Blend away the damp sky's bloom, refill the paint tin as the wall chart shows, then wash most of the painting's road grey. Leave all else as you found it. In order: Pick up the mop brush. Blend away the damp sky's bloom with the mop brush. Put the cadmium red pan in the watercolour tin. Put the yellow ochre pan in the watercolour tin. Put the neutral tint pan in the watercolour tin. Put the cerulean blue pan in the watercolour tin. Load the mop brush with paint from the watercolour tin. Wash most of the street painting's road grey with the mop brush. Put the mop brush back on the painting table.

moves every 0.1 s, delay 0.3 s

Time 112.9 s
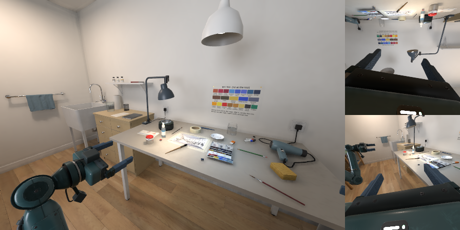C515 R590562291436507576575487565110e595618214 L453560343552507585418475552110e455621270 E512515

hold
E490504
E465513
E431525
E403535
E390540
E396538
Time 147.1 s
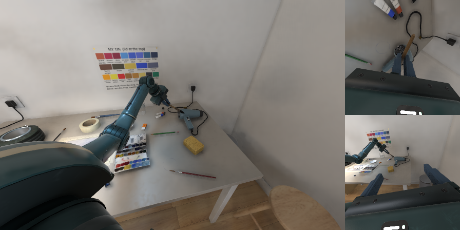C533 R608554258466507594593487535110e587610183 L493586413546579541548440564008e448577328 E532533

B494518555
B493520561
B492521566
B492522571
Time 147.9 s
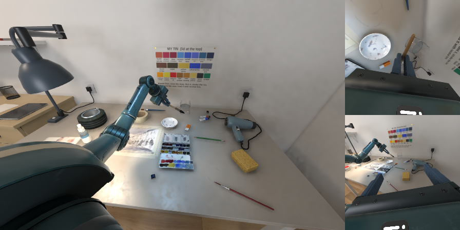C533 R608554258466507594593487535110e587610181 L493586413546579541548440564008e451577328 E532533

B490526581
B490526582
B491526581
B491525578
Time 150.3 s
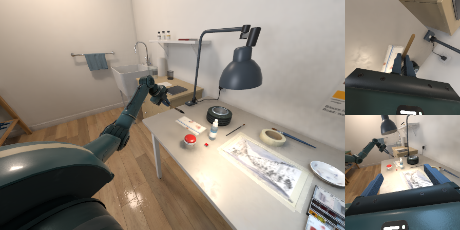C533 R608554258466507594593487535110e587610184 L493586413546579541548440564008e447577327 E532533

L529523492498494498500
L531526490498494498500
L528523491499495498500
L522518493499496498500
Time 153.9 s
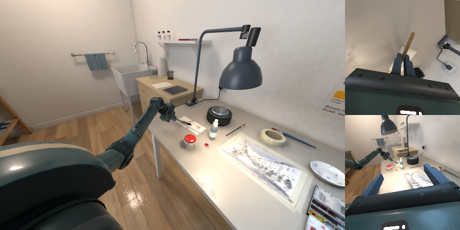C533 R608554258466507594593487535110e587610184 L505611408545578544534439572008e451592318 E532533

hold
L500500500
hold
L500499500
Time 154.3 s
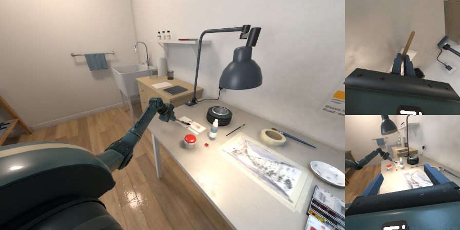C533 R608554258466507594593487535110e587610184 L503611408545578544535439572008e450592318 E532533

L498494501
L496488501
L495481501
L494477500
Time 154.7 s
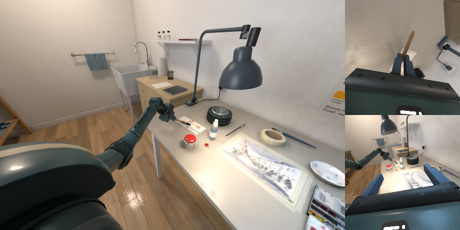C533 R608554258466507594593487535110e587610184 L503611408545578544535440572008e450592318 E532533

L498479495
L504484488
L513488477
L521491466e499511491
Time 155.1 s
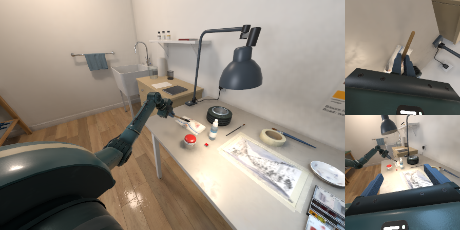C533 R608554258466507594593487535110e587610184 L501603408544578544535440572008e449589320 E532533

L526492460e501513489
L528492457e505513489
L528492456
L529492456
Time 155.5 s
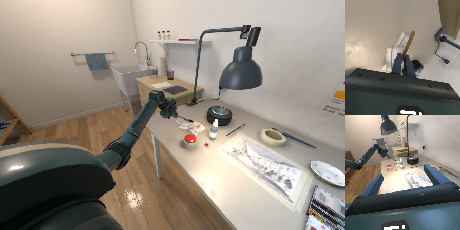C533 R608554258466507594593487535110e587610184 L508598396544578544535439572008e448592318 E532533

L531492456499500500500
L534494459499499501500
L539498465500497502500
L544501470500496503500
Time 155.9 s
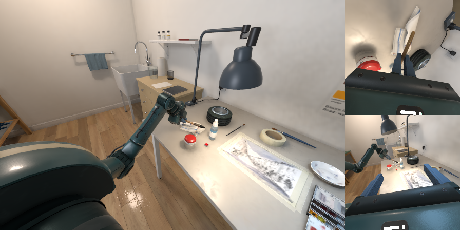C533 R608554258466507594593487535110e587610184 L520594377544578544535440572008e452597313 E532533

L547504477501495504500e537496498
L550507483501494505500e540492498
L550508486501494505500e543490496
L551508486501494505500e544488493
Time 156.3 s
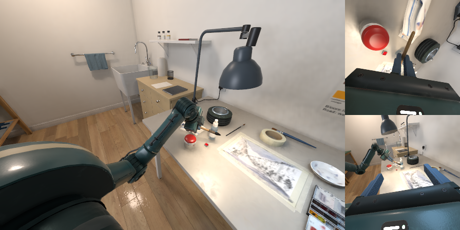C533 R608554258466507594593487535110e587610184 L538594362539579546533441573008e464599310 E532533

L550508486502493505500e544484492
L549507487501493506500
L546501489500493507500
L540495491500493508500
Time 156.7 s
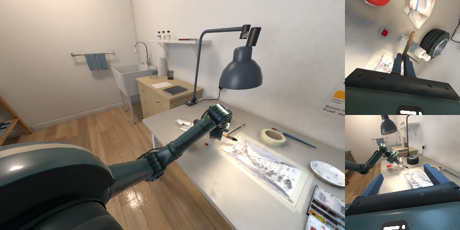C533 R608554258466507594593487535110e587610184 L560598356528581551531442576008e483595308 E532533

L528494493499495507500
L517496496499497505500
L507498499
hold
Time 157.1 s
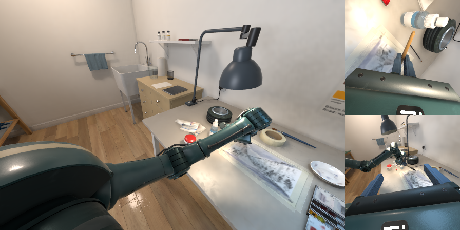C533 R608554258466507594593487535110e587610184 L578598352513583554528445579008e503583304 E532533

hold
hold
hold
L500506504
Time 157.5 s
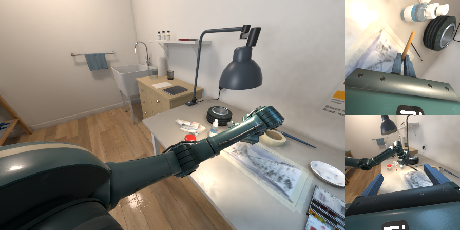C533 R608554258466507594593487535110e587610184 L581597352509584554528446579008e509577303 E532533

L499511508
L498516509
L497517507
L497514502
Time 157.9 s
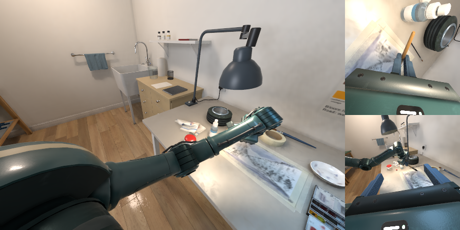C533 R608554258466507594593487535110e587610184 L581598353509584553528446580008e509577303 E532533

L498508496
L498503493
L497501491
L497501491
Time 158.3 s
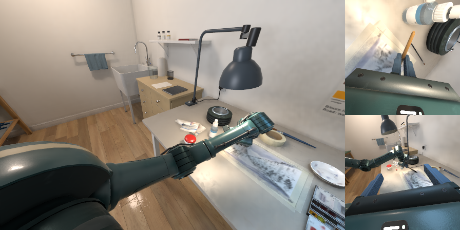C533 R608554258466507594593487535110e587610184 L580605355509584554528446579008e507580302 E532533

L498501491
L499501492
L501501492
L503501491
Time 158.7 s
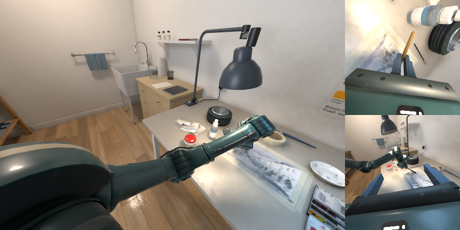C533 R608554258466507594593487535110e587610184 L579605351510584554528446579008e506583301 E532533

L505501491
L506501493
L506501494e504495500
L506501493
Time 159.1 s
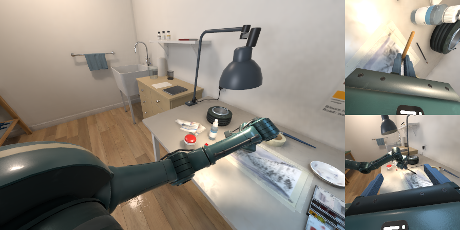C533 R608554258466507594593487535110e587610184 L580605348510584554528446579008e506584300 E532533

L505501492
L504501491
L502501492
L501501492
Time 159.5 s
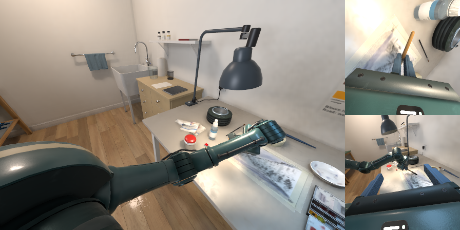C533 R608554258466507594593487535110e587610184 L582605345510584554527446579008e508583299 E532533

L500501492
L503501493
L506501494
L508501495
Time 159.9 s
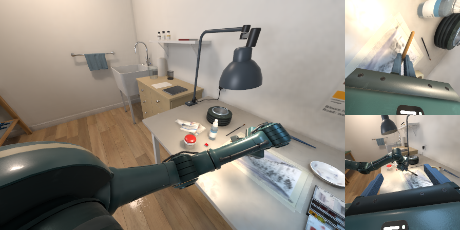C533 R608554258466507594593487535110e587610184 L583605341510584554528446579008e509583297 E532533

L508502497
L503502498
L498502498
L494502500
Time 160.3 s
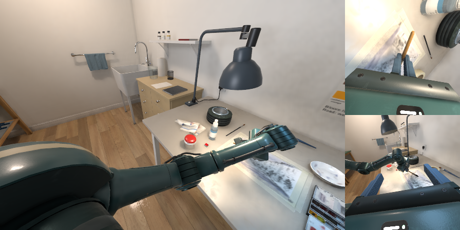C533 R608554258466507594593487535110e587610184 L586605339510584554527446579008e510583296 E532533

L491502503
L491502505
L492501506
L495500507
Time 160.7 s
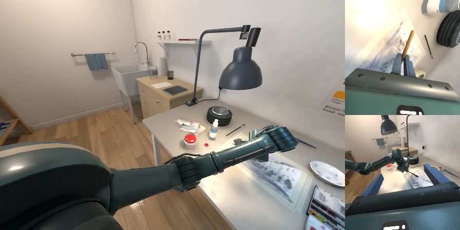C533 R608554258466507594593487535110e587610184 L585606338510584554528446579008e510584295 E532533

L497500509
L498501510
L499501509
L498500508
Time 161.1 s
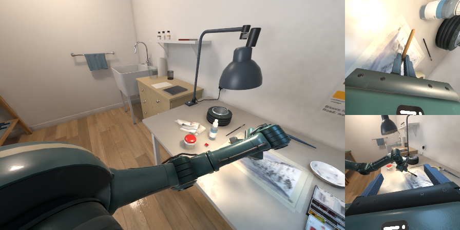C533 R608554258466507594593487535110e587610184 L582606341510584553528446579008e508585297 E532533

L497500508
L495500508
L494500507
L494501506
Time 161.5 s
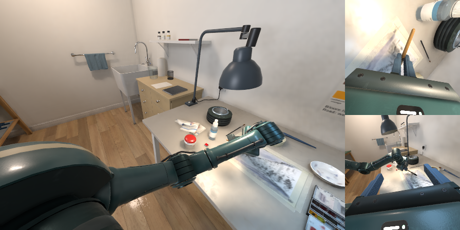C533 R608554258466507594593487535110e587610184 L581606345509584553528446579008e507584298 E532533

L494501507
L495501508500499501500
L496500508
L497500508
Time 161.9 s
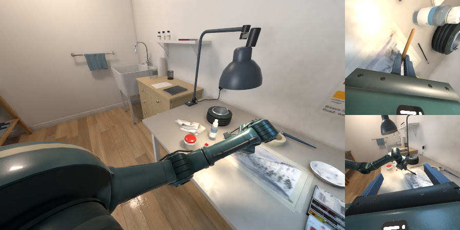C533 R608554258466507594593487535110e587610184 L578606348510584553528446579008e506585300 E532533

L499501509
L501501509
L501501509
L502501509
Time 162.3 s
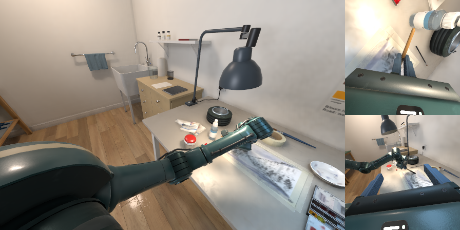C533 R608554258466507594593487535110e587610184 L577606351509584553528446580008e505585301 E532533

L502500509
L502495507e501493506
L502489506
L502486505
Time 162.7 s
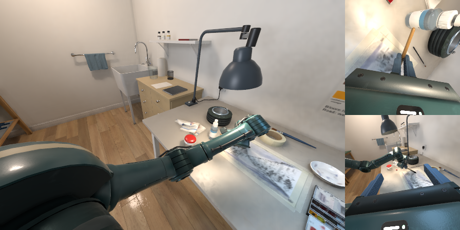C533 R608554258466507594593487535110e587610184 L578607355509584553528446580008e505583302 E532533

L501487502
L500492501
hold
hold
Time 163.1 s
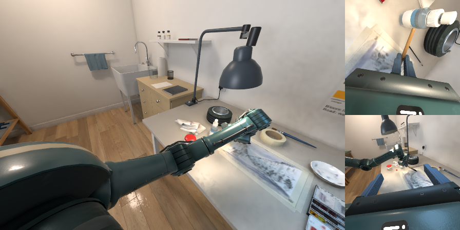C533 R608554258466507594593487535110e587610184 L578602357508584554528446580008e507579304 E532533

hold
hold
hold
hold
